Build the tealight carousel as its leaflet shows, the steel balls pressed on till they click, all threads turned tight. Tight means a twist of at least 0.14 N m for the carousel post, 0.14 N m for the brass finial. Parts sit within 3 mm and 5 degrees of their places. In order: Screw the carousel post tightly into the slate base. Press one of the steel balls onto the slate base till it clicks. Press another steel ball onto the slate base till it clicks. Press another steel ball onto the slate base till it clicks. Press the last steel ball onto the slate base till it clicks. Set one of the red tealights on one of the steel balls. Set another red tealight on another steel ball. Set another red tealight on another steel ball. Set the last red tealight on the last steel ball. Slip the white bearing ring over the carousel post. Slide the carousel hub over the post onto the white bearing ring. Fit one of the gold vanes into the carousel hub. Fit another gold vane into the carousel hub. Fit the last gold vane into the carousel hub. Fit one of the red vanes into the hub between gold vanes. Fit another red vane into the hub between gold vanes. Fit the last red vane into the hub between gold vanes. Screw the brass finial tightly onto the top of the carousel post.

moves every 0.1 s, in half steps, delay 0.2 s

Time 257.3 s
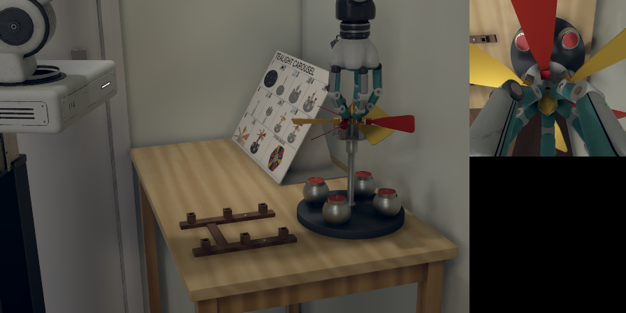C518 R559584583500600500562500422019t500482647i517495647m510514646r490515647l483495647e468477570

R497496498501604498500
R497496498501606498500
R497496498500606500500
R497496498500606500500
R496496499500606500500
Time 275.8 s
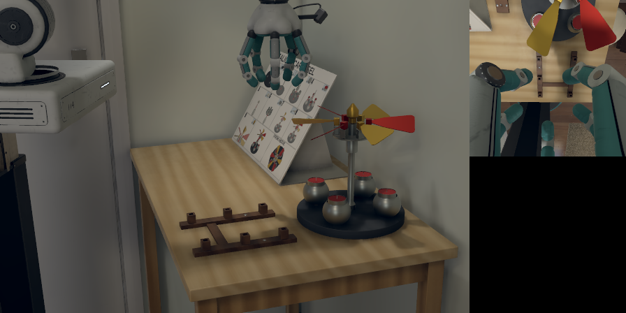C518 R519566580500600500440500420070t500457647i541487647m525535647r475535646l459487647e433451566

done
